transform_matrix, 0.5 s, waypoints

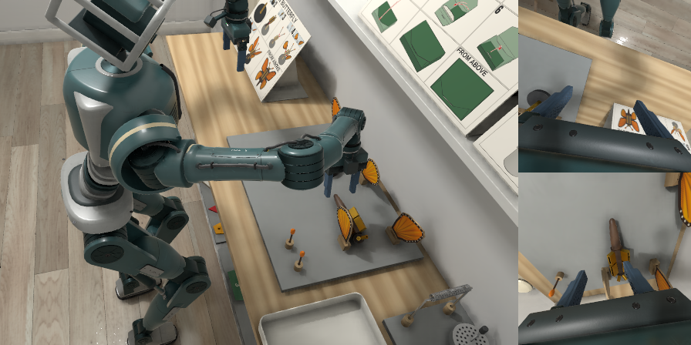R 529 -285 125, -4 -28 -96, 99 -10 -1, 66. L 380 182 280, 0 0 -100, 0 100 0, 110. Base. Camera -55 -879 1003, 33 60 -73, 92 -38 10
right matrix: 0.094 0.995 -0.039 0.529 0.955 -0.102 -0.278 -0.285 -0.280 -0.011 -0.960 0.125; gripper: 0.066
left matrix: -1.000 -0.001 0.005 0.380 -0.001 1.000 0.001 0.182 -0.005 0.001 -1.000 0.280; gripper: 0.110
base: 0.000 0.000 0.000

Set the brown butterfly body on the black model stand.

right matrix: 0.097 0.995 -0.038 0.564 0.923 -0.104 -0.371 -0.278 -0.372 0.001 -0.928 0.097
left matrix: -1.000 -0.001 0.004 0.380 -0.001 1.000 0.000 0.182 -0.004 0.000 -1.000 0.280
